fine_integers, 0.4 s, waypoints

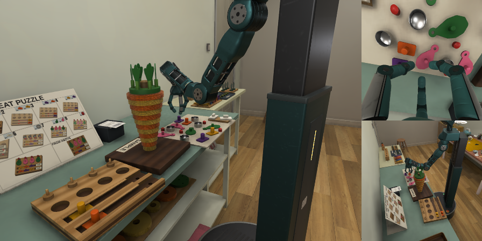R 521 -86 860, 3 -1 -100, 4 100 -1, 37, tips 0 -26 152, 23 13 153, -23 13 152. Base. Camera -354 741 1185, 69 -66 -30, -70 -72 -3
52094,-8573,86012,550,31151,-196,3650,0,-2621,15216,2321,1340,15254,-2307,1332,15237,0,0,0

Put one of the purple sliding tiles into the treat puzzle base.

57855,-13702,84364,6333,30842,12,3675,0,-2629,15214,2339,1331,15249,-2336,1303,15232,-2,-1,2
